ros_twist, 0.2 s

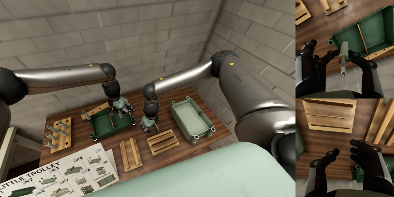R 411 -121 162, 1 0 -100, -26 97 0, 27, tips 0 -23 145, 23 22 147, 0 22 147, -23 21 146. L 533 38 219, 1 1 -100, 39 92 1, 14, tips 0 15 143, 23 -77 145, 0 -16 146, -23 -80 145. Base. Camera 128 -22 831, 59 -17 -79, -28 -96 0

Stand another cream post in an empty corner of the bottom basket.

right_twist: {linear: {x: 0.000, y: -0.002, z: 0.000}, angular: {x: 0.00, y: 0.00, z: 0.00}}
right_gripper: {position: 0.027}
right_thumb: {thumb_x: 0.000, thumb_y: 0.000, thumb_z: 0.000}
right_index: {index_x: 0.000, index_y: 0.000, index_z: 0.000}
right_middle: {middle_x: 0.000, middle_y: 0.000, middle_z: 0.000}
right_ring: {ring_x: 0.000, ring_y: 0.000, ring_z: 0.000}
left_twist: {linear: {x: 0.015, y: -0.216, z: 0.011}, angular: {x: 0.00, y: -0.02, z: 0.02}}
left_gripper: {position: 0.000}
left_thumb: {thumb_x: 0.000, thumb_y: 0.000, thumb_z: 0.000}
left_index: {index_x: 0.000, index_y: 0.000, index_z: 0.000}
left_middle: {middle_x: 0.000, middle_y: 0.000, middle_z: 0.000}
left_ring: {ring_x: 0.000, ring_y: 0.000, ring_z: 0.000}
cmd_vel: {linear: {x: 0.000, y: 0.000}, angular: {z: 0.00}}
